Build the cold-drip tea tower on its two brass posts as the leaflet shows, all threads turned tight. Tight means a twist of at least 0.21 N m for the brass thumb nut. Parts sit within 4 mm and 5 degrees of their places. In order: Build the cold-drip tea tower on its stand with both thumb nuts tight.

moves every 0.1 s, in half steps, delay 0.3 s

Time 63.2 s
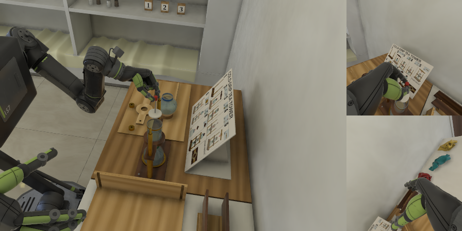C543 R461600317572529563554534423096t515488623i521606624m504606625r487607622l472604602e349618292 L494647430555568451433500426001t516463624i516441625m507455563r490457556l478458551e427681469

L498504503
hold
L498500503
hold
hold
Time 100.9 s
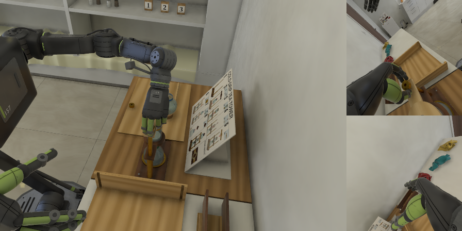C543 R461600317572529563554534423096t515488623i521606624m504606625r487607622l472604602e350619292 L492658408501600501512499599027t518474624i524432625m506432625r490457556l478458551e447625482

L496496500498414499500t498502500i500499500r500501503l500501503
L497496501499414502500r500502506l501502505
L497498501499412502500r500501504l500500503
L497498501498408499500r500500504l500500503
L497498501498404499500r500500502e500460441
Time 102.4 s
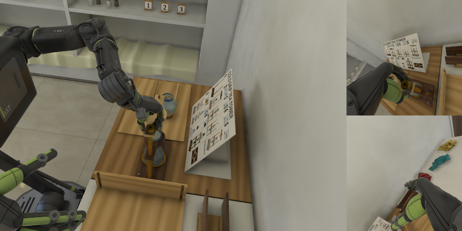C543 R461600316572529563554534423096t515488623i521606624m504606625r487607622l472604602e349619292 L492657408501600501422501438023t515472624i524435626m506434625r490460566l478461559e443608465

Lt501486496i498508497m499507498
L496498502500502500500r500500497l501500497
L496498502500516500500i499509497m500507498r500500497
L497498505500534500500r500500497l501500498
L498498503500560500500t500487496r500500497l500500498
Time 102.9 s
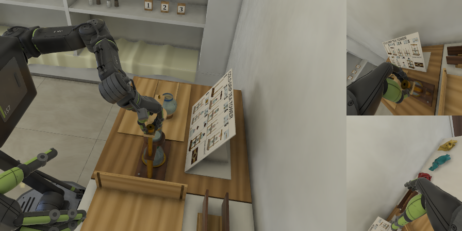C543 R461600317572529563554534423096t515488623i521606624m504606625r487607622l472604602e349618292 L492658408500600501422501438019t516469624i524436625m506434625r490460563l479461557e443608464

L498496503500584500500r500500497l500500498e504496579
L498496503498596499500
L498496503498598499500r500499498l500499498
L498496503500598500500e500524574
L499496502500598500500
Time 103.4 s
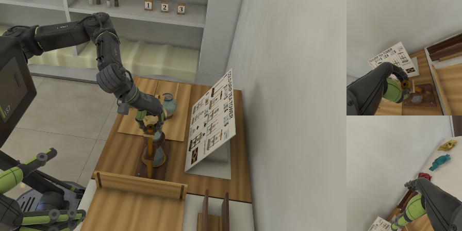C543 R461600317572529563554534423096t515488623i521606624m504606625r487607622l472604602e350619292 L492658408500600501400500494019t516470624i524437625m506435625r490460559l479461554e444608481

L499496502497594501500r500499499l500499499
L501496503497590501500
L501496503498590499500
L499496502498590499500i499507498r499499499l500499499
L499496502500590500500
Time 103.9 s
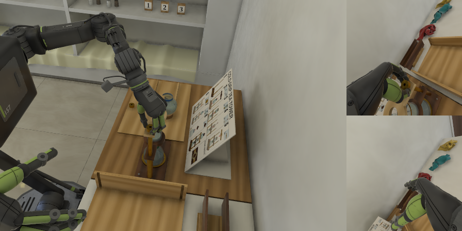C543 R461600317572529563554534423096t515488623i521606624m504606625r487607622l472604602e349619292 L492658408500600501434499575019t516470624i524437625m506435625r490459557l478459552e445617495

L499496502500592500500
L499498502498580499500t499493498i499504499m500503499e507508433
Re500500500 L497498501497558501500t499500500i499500500m499500500
Lt499502500i500498500m500498500r501500500
L496498502502492501500t499503500i500496500m500495500
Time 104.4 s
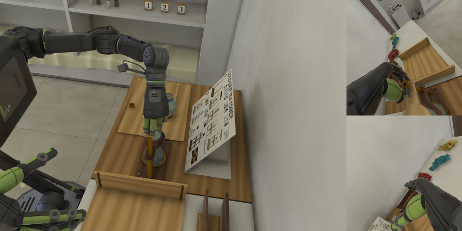C543 R461600317572529563554534423096t515488623i521606624m504606625r487607622l472604602e350619292 L492658408501600500510500600020t517471624i524437625m507436625r490458556l478458551e447625485

L498498503503458499500m501497500
L500498504503428499500
L498496503500412500500t500501500i500498500r499501502l500501501
L496496502498412499500i500498500m500499500r499501504l501503503
L494496501498414499500t499501500l500501504e490452522
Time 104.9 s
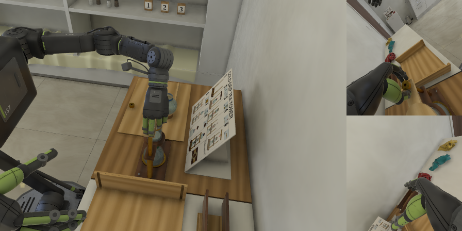C543 R461600317572529563554534423096t515488623i521606624m504606625r487607622l472604602e349618292 L492658408500600501491499600027t516475624i524433625m507432625r491458556l478458551e447624489

L496498500500412500500m499499501r500501506l501502504
L498498499499412502500l501501505
L498498499497408501500t500501500m500499500r500500504
L499498502498404499500r500500502l500500503
L496498502500402500500r500500502e500466426
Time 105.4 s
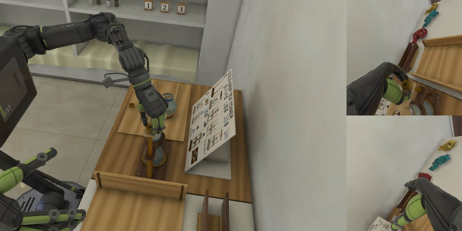C543 R461600317572529563554534423096t515488623i521606624m504606625r487607622l472604602e349619292 L492658408500600502426499567030t515475624i524431625m506431625r490460562l479461556e444615495

L496498502500400500500
L497498501500402500500
L497498501502404501500t500496500i500504500m500504500
L496498502502424501500t500495500
L493500503501450503500i500504500m500504500
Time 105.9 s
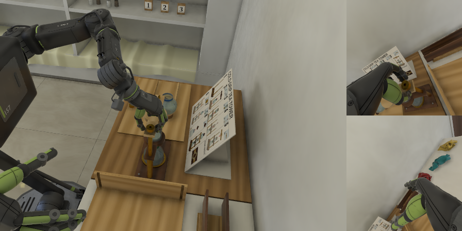C543 R461600317572529563554534423096t515488623i521606624m504606625r487607622l472604602e349619292 L492658408501600500402501483031t515476624i524431625m507430625r490460566l479461560e444606481

L495500504499474502500t500496500i500504500m500504500
Lt500496500i500502500m500499500
Lt500499500i499501500m500501500
Lt500493498i499503499m499504499r500500498l500499499
L496500502502502501500t501487496i499506498m499507497r500500497l501500497
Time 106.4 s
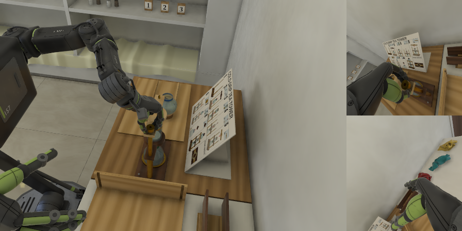C543 R461600317572529563554534423096t515488623i521606624m504606625r487607622l472604602e349619292 L492657408501600500422501437022t515471625i524436625m507434625r490460566l479461560e443608464

L496500502500514500500t501486496i499508498m499508497r500500497l501499497
L498498503500532500500t501486496i499509498m500508497r500500497
L498498503500558500500r500500497l501500498e510510559
L498498503500584500500t500486496r500500497l500500498
L498496503500596500500r500500497l500500498
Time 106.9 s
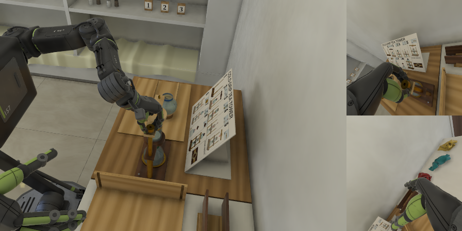C543 R461600316572529563554534423096t515488623i521606624m504606625r487607622l472604602e349619292 L492658408500600501418501443019t516469624i524436625m506434625r490460563l479460557e443608465

L498496503500596500500
L499496502497596501500r500499497l500499498
L499496502497598501500
L500496504498594499500
L501496503500590500500i498507498r500499499l500499498
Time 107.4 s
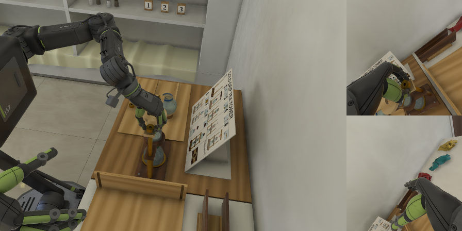C543 R461600317572529563554534423096t515488623i521606624m504606625r487607622l472604602e349618292 L492658408500600501404499529019t515470624i524437625m506435625r490460559l479460554e445613489

L501496503500590500500
L501496503498590499500
L501498503498590499500m500506498r499499499
L499498502500590500500e509516442
L497498501500582500500t499492498i499504499m500503499r500499500e509494430
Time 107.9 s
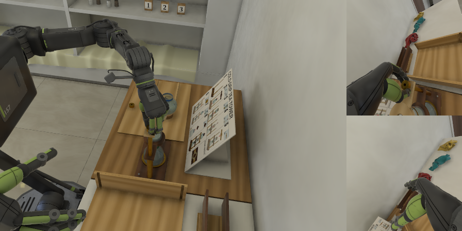C543 R461600317572529563554534423096t515488623i521606624m504606625r487607622l472604602e349618292 L492658408500600501461499592019t516470624i524437625m506435625r490458557l478458551e446624494

L497498501500560500500t500499500i500501500m500501500r501501501
L497498501500530500500t500502500i500498500m500498500
L496498502500496500500t499503500i500496500m500496500
L498498503502462501500t499503500i500495500m500495500
L498498503502430501500m500498500
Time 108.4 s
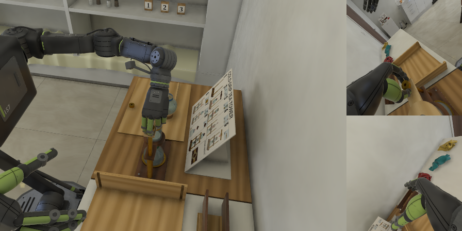C543 R461600317572529563554534423096t515488623i521606624m504606625r487607622l472604602e349618292 L492658408501600500521500598022t517473625i524436626m506435625r491458557l478458551e447625481

L498496503500414500500t499502500i500497500m500499500r500500502l500501501e491474563
Re506506499 L496496502498412499500r500501504l501503503
L494496501498414499500m500499500l501502505
L496498500499414502500r499501506
L498496499499412502500l500500502
